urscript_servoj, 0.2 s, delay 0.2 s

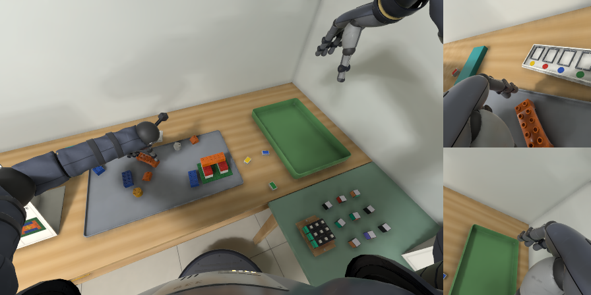R joints 78 57 -43 109 -112 101 -141, 532 -299 433, 0 0 -100, 100 0 0, 96, tips 15 -12 123, 21 106 124, 4 106 125, -13 107 122, -28 104 102. L joints 58 40 -82 91 31 -94 116, 558 282 56, 0 0 -100, -47 -88 0, 96, tips 15 12 123, 24 -106 124, 6 -106 125, -10 -40 66, -21 -39 59. Torso joints 713. Camera 123 -5 666, 59 -4 -81, -7 -100 0
servoj([1.3675, 0.9973, -0.7514, 1.9052, -1.9535, 1.7548, -2.4525]) # right
rq_move(0) # right
set_thumb([0.015, -0.012, 0.123]) # right
set_index([0.021, 0.106, 0.124]) # right
set_middle([0.004, 0.106, 0.125]) # right
set_ring([-0.013, 0.107, 0.122]) # right
set_little([-0.028, 0.104, 0.102]) # right
servoj([1.0058, 0.7010, -1.4248, 1.5930, 0.5468, -1.6436, 2.0298]) # left
rq_move(0) # left
set_thumb([0.015, 0.012, 0.123]) # left
set_index([0.024, -0.106, 0.124]) # left
set_middle([0.006, -0.106, 0.125]) # left
set_ring([-0.010, -0.040, 0.066]) # left
set_little([-0.021, -0.039, 0.059]) # left
set_torso([0.713])

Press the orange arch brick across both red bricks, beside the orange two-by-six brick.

servoj([0.9608, 0.6749, -1.4302, 1.5302, 0.5174, -1.5893, 2.0475]) # left
rq_move(1) # left
set_index([0.024, -0.106, 0.125]) # left
